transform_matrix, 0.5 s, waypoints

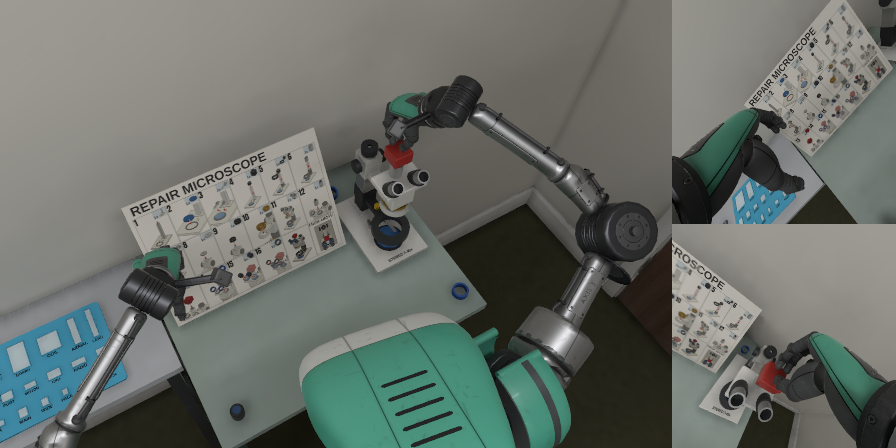R 549 -300 347, 0 0 -100, 100 3 0, 8, tips 15 37 123, 23 59 125, 6 60 124, -10 40 65, -21 39 59. L 501 180 267, 1 1 -100, -97 26 -1, 83, tips 15 2 124, 24 -95 125, 6 -96 125, -10 -40 66, -21 -40 59. Base. Camera -44 184 1229, 47 -27 -84, -48 -88 2
right matrix: -0.031 1.000 0.002 0.549 1.000 0.031 -0.002 -0.300 -0.003 0.002 -1.000 0.347; gripper: 0.008; thumb: 0.015 0.037 0.123; index: 0.023 0.059 0.125; middle: 0.006 0.060 0.124; ring: -0.010 0.040 0.065; little: -0.021 0.039 0.059
left matrix: -0.259 -0.966 0.009 0.501 -0.966 0.259 0.011 0.180 -0.013 -0.006 -1.000 0.267; gripper: 0.083; thumb: 0.015 0.002 0.124; index: 0.024 -0.095 0.125; middle: 0.006 -0.096 0.125; ring: -0.010 -0.040 0.066; little: -0.021 -0.040 0.059
base: 0.000 0.000 0.000

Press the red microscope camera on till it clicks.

right matrix: -0.031 0.999 0.017 0.550 1.000 0.031 -0.005 -0.300 -0.006 0.017 -1.000 0.339; gripper: 0.016; thumb: 0.015 0.031 0.124; index: 0.024 0.062 0.126; middle: 0.006 0.063 0.125; ring: -0.010 0.040 0.066; little: -0.022 0.040 0.059
left matrix: -0.262 -0.965 0.007 0.501 -0.965 0.262 0.000 0.180 -0.002 -0.007 -1.000 0.267; gripper: 0.084; thumb: 0.015 0.003 0.124; index: 0.024 -0.096 0.125; little: -0.022 -0.040 0.059
